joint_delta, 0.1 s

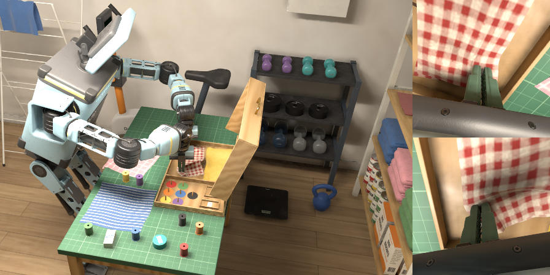R joints 105 19 -95 83 82 -80 -38, 534 -69 24, 1 2 -100, 97 22 1, 4. L joints 106 24 -97 89 -98 80 -11, 521 96 24, 1 0 -100, -97 -22 -1, 4. Torso joints 428. Base. Camera 851 -1571 1280, -11 81 -57, 98 17 4

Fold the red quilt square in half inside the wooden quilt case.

R497499498519499497496503 L498510500512496500530503 B500500500
